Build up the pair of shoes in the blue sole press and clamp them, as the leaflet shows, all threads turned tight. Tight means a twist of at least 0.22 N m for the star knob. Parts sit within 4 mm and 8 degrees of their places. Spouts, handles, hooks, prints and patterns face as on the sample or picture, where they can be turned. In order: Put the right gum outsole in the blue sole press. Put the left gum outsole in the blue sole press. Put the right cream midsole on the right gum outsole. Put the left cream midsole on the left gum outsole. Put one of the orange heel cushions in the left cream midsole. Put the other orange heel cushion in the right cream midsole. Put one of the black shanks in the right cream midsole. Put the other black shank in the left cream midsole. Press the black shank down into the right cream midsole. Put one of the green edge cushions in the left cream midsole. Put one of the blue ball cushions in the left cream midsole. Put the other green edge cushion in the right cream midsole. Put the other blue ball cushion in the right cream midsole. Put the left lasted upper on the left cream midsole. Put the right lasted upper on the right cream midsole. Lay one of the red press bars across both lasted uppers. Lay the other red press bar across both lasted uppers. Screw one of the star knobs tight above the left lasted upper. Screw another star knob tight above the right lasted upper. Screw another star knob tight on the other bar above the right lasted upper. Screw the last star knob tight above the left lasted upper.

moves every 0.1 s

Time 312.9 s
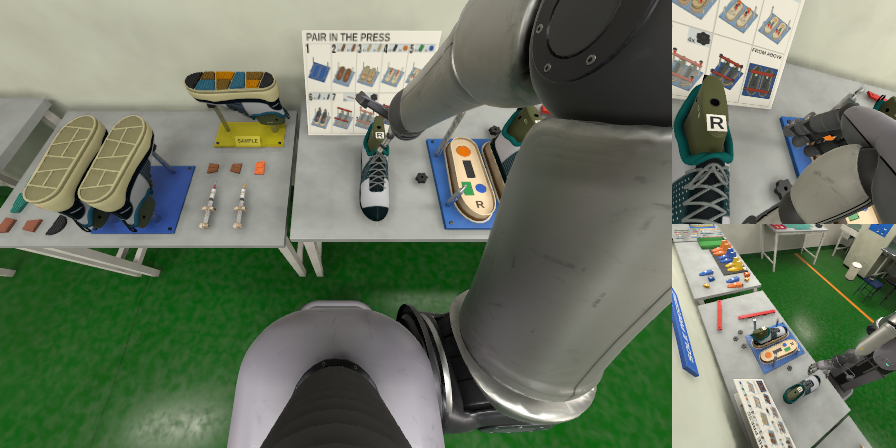C566 R536602352481596520572500569081t513490603i518589604m503590605r489590602e530507273 E500566

R493511508504535502500
R493512507504535502500
R493514507504535501500e485519522
R494517506504534501500e491522525
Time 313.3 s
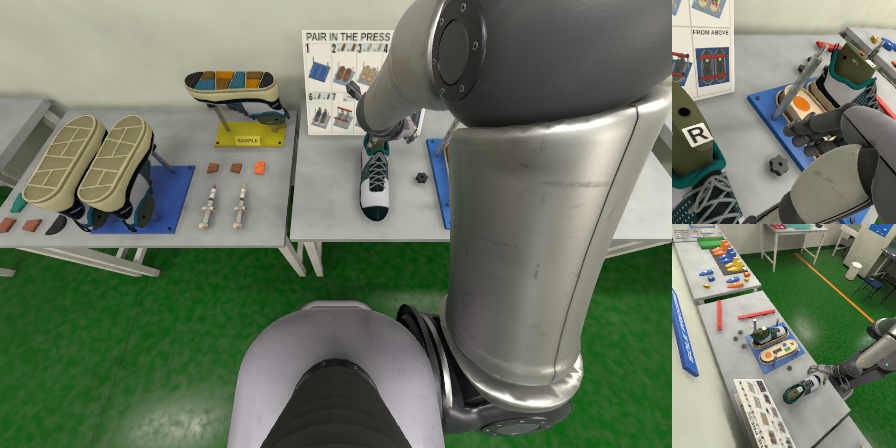C566 R534607355491594532596500529081t513490603i518589604m503590605r489590602e523515281 E500566

R496522506504532501500e491526527
R497525506504529501500e488528525
R497519504502519500500
R498509501501510500500
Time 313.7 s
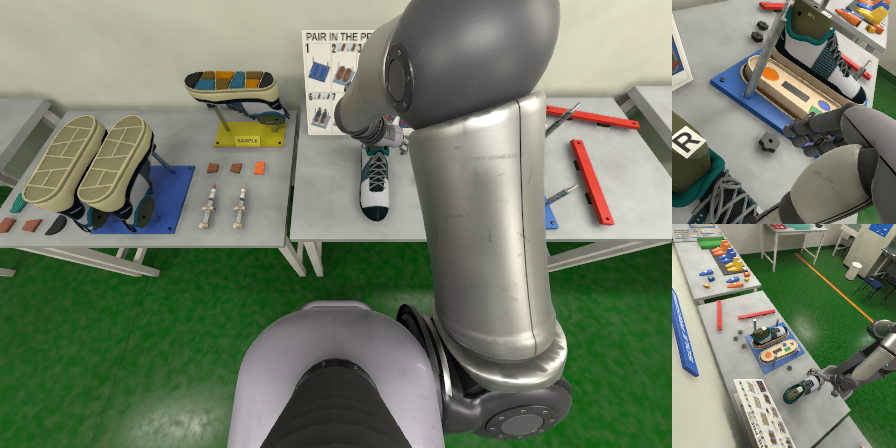C566 R533614357500593537600500499081t513490603i518589604m503590605r489590602e520522287 E500566

hold
hold
R500499499
hold
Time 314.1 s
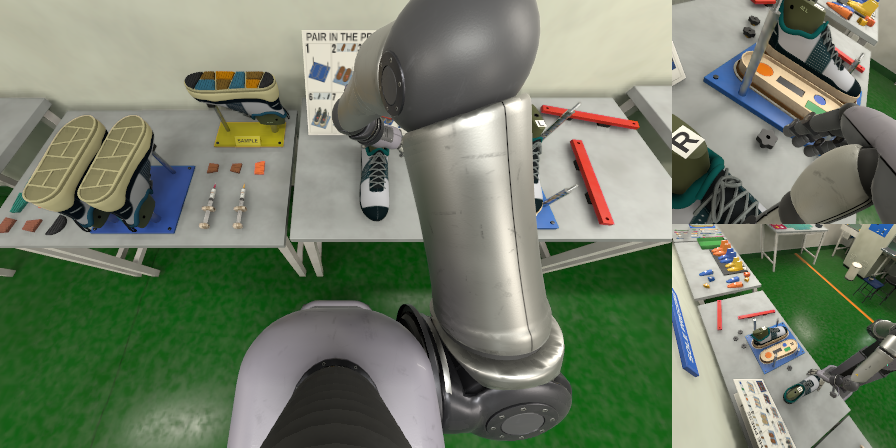C566 R533614357501593537600500497081t513490603i518589604m503590605r489590602e520522288 E500566

hold
R501500500
hold
R501499500
R500499500
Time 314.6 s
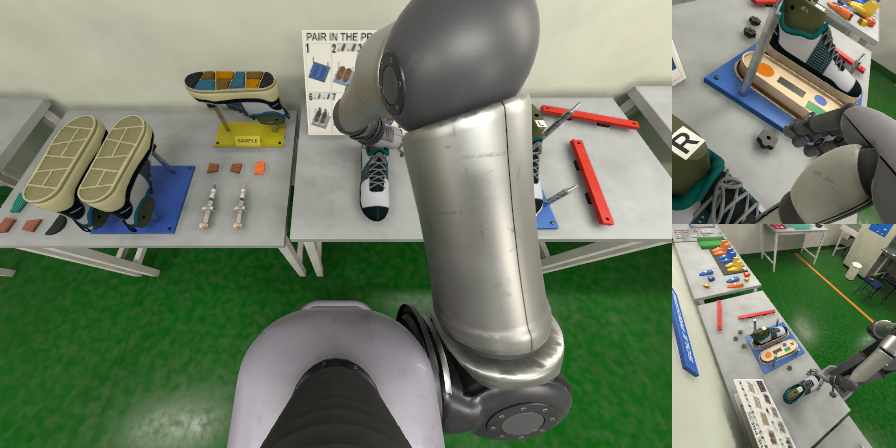C566 R533614357501593537600500497081t513490603i518589604m503590605r489590602e520522288 E500566

R500499500
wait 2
R501516506
R502534512e497526520
R502550519e502540531
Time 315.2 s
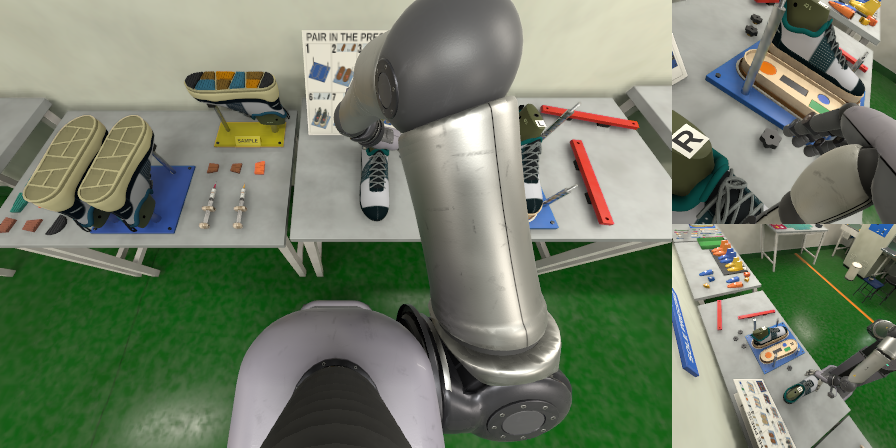C566 R534619360501593537600500497081t513490603i518589604m503590605r489590602e519526291 E500566

R501555522e505546532
R501550520501499500500e504545527
R500542516e501539519
R500530511
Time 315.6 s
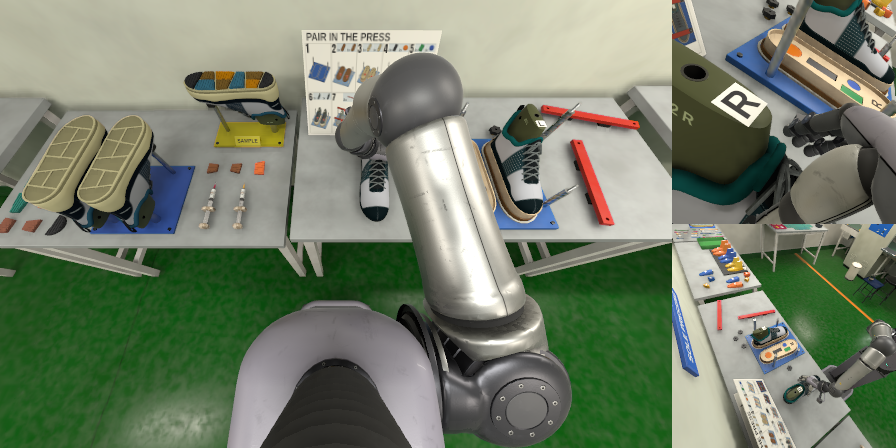C566 R534636366501593537600500497081t513490603i518589604m503590605r489590602e521541300 E500566

R499521508
R500514505
R500509504
R500505502
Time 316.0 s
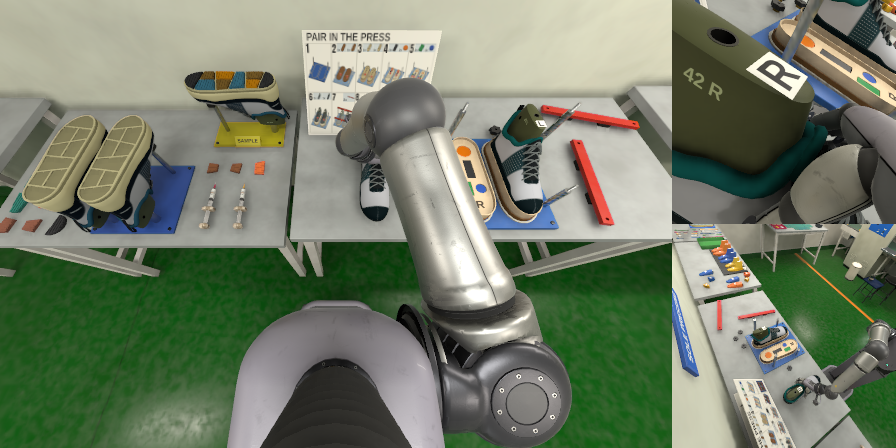C566 R535643369501593537600500498081t513490603i518589604m503590605r489590602e521547303 E500566

hold
hold
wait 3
R499499498
hold
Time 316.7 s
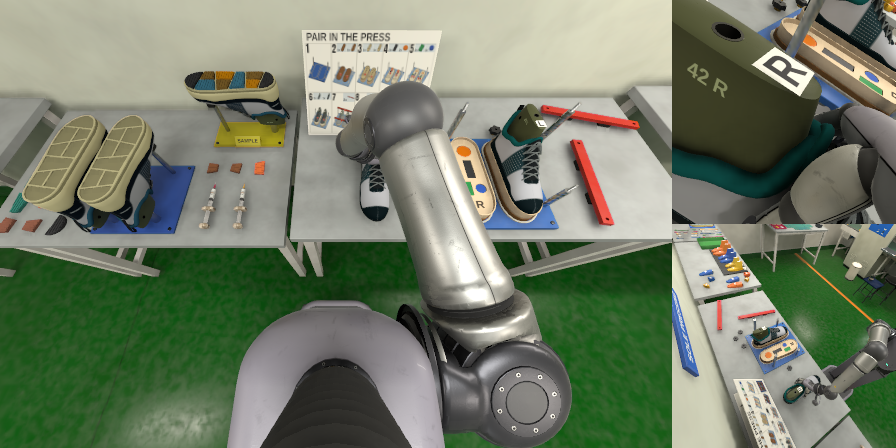C566 R535643369501593537600500498081t513490603i518589604m503590605r489590602e521548303 E500566

hold
hold
Rt500505501i500494501m500496500r500496500
Rt500506501i500493501m500495500r500495500
Rt500506501i500493501
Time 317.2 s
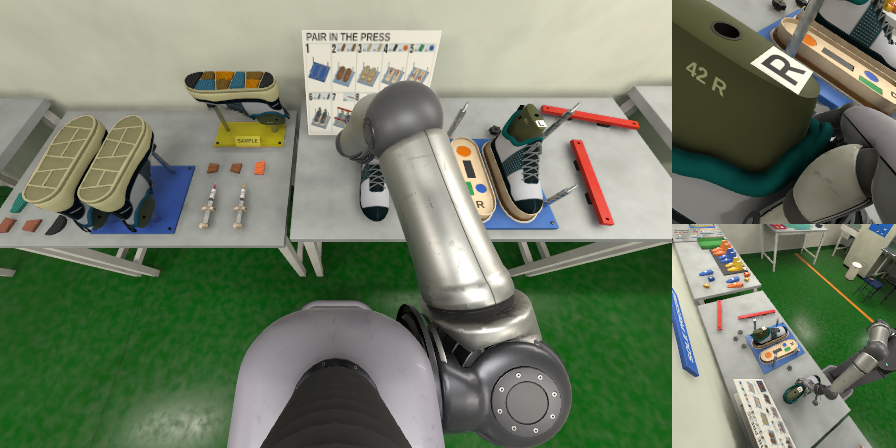C566 R534643369501593537600500498078t512494604i517584605m503586605r489586603e521548303 E500566

Rt500505501i501500500m500495500r500496500
Rt500499500m500495500r500496500
Rt500498500m500495500r500496500
Rt501505501i499493501m500498500r500495500
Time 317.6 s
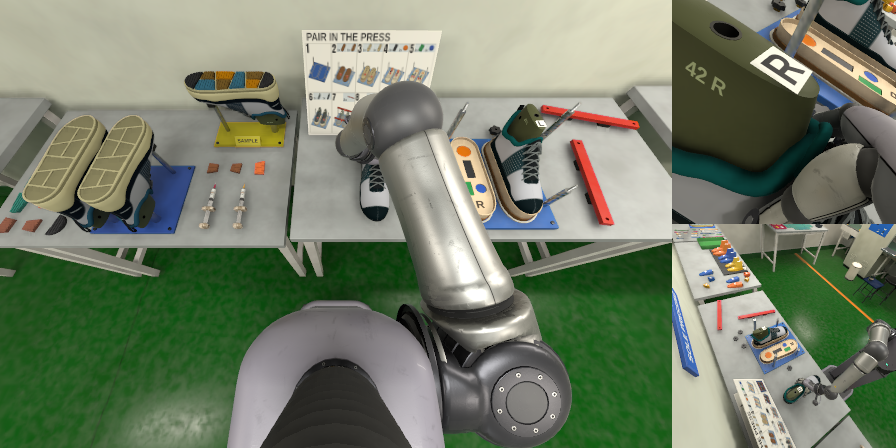C566 R535643369501593538600500498075t513495605i518583605m503582605r489581602e520548303 E500566

Rt501522503i499485502m500494500r500498500
Rt501537500i499478501m500490500r500495500
Rt502539499i499477501m500489500r500494500
R499499499t502539497i499475500m500488500
Rr500493501
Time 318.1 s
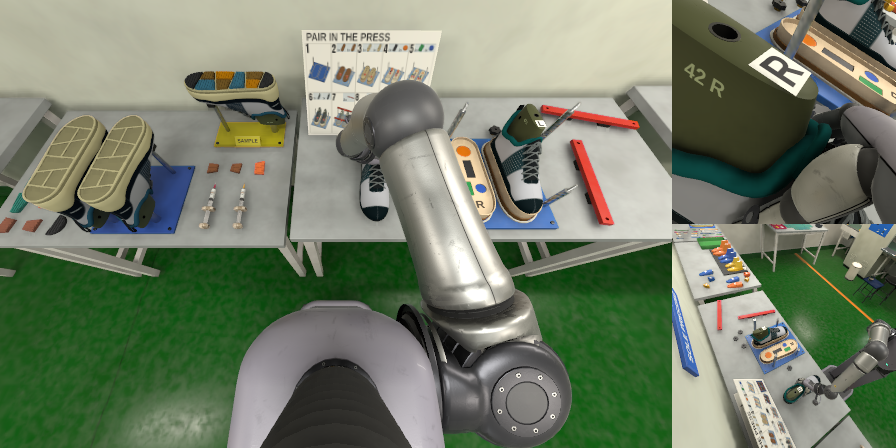C566 R535643369500593538600500498069t513499606i517581606m503581605r489581602e521548303 E500566

hold
Rt501538497
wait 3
R499498500
R499496500
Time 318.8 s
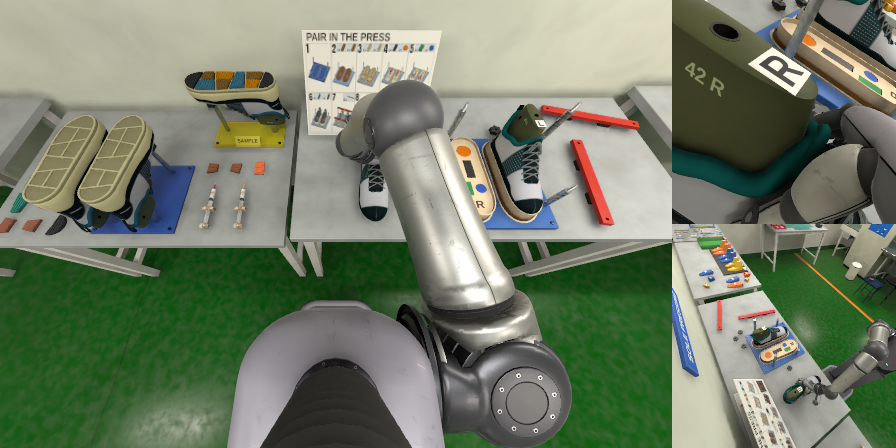C566 R534643369501593537600500498069t513499606i517581606m503581605r489580603e521548303 E500566

R499493500
R500490499
R500486499
R500484498
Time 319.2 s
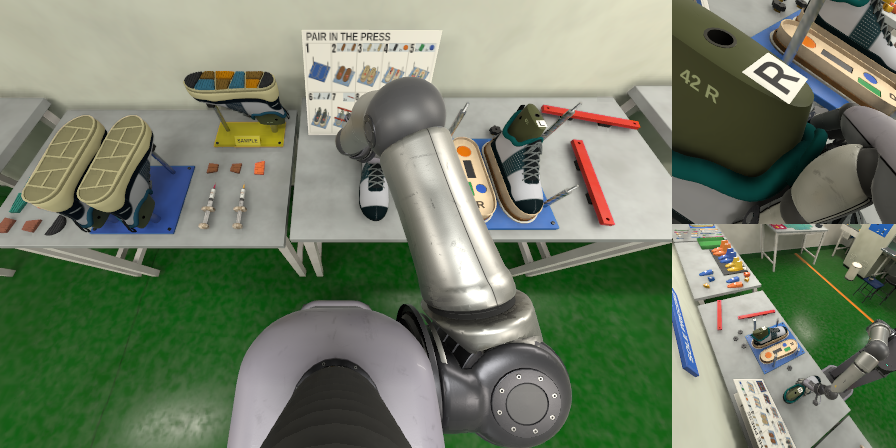C566 R534642368500593537600500498068t512500606i517580606m503580606r489580603e521546302 E500566

R500484499
R499489499t501534496i501477499m501489499r501495500
R500492500
Rt503533495r500495500
